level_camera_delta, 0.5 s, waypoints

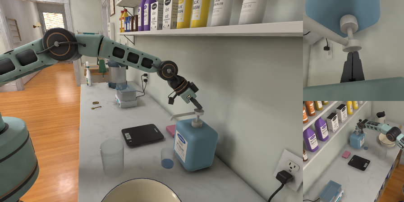R 226 280 599, 71 71 -4, 5 0 100, 0. Camera 544, 1 38 93, 100 -3 0

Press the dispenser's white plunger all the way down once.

R410447504500500500540
